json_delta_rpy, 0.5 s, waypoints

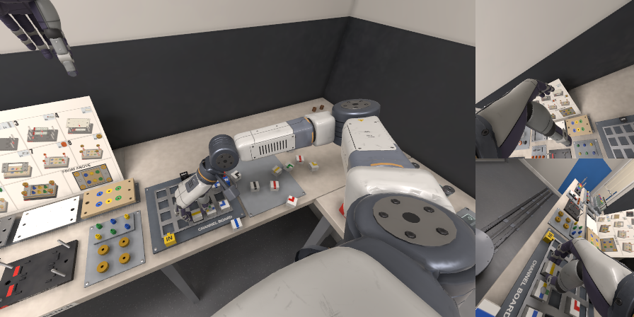R 419 -125 903, 0 0 -100, 24 97 0, 24, tips 15 26 124, 24 65 125, 7 65 125, -10 42 58, -21 41 52. L 624 -30 1294, 0 0 -100, -100 0 0, 96, tips 15 12 123, 21 -106 124, 4 -106 125, -13 -107 122, -28 -104 102. Base. Camera 114 -49 1428, 56 -42 -71, -61 -79 0

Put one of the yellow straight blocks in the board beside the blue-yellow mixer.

{"right": {"position": {"x": 0.3, "y": 0.1, "z": -8.6}, "rotation": {"roll": 0.0, "pitch": -0.1, "yaw": 0.3}, "thumb": {"thumb_x": 0.1, "thumb_y": -1.1, "thumb_z": 0.0}, "index": {"index_x": 0.1, "index_y": 1.0, "index_z": 0.0}, "middle": {"middle_x": 0.0, "middle_y": 1.0, "middle_z": 0.0}, "ring": {"ring_x": -0.4, "ring_y": -0.5, "ring_z": 0.5}, "little": {"little_x": 0.7, "little_y": -1.2, "little_z": 1.2}}, "left": {"position": {"x": -0.1, "y": -0.1, "z": 0.1}}, "base": {"forward": 0.1, "left": 0.4, "turn_left": 0.0}}
